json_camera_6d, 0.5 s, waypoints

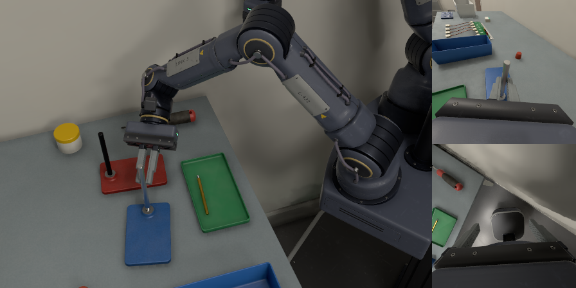R 116 -279 1330, 1 69 72, 57 -59 57, 110. L -156 75 1120, -13 96 -23, -99 -11 11, 11. Camera 975, -1 -69 -72
{"right": {"position": [0.116, -0.279, 1.330], "rotation": [-0.820, -0.405, 0.404, 0.572, -0.595, 0.565], "gripper": 0.110}, "left": {"position": [-0.156, 0.075, 1.120], "rotation": [-0.082, -0.245, -0.966, -0.987, -0.111, 0.112], "gripper": 0.011}}

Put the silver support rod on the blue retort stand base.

{"right": {"position": [0.116, -0.279, 1.330], "rotation": [-0.820, -0.406, 0.403, 0.572, -0.594, 0.566], "gripper": 0.110}, "left": {"position": [-0.156, 0.078, 1.123], "rotation": [-0.082, -0.246, -0.966, -0.987, -0.111, 0.112], "gripper": 0.000}}
